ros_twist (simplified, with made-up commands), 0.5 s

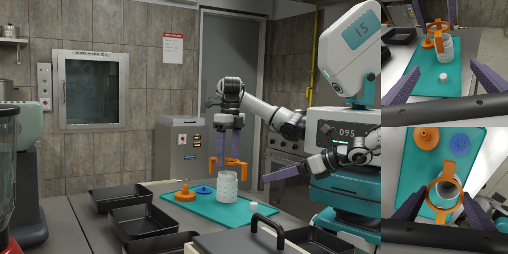R 370 -304 146, 1 0 -100, -99 -13 -1, 79. L 339 -133 131, 12 -90 -43, -99 -13 0, 112. Base. Camera 1259 426 407, -69 -71 -13, -72 69 3

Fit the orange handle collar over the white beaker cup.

right_twist: {linear: {x: -0.009, y: -0.007, z: -0.045}, angular: {x: 0.01, y: 0.02, z: 0.00}}
right_gripper: {position: 0.074}
left_twist: {linear: {x: 0.000, y: 0.000, z: 0.000}, angular: {x: 0.00, y: 0.00, z: 0.00}}
left_gripper: {position: 0.112}
cmd_vel: {linear: {x: 0.000, y: 0.000}, angular: {z: 0.000}}
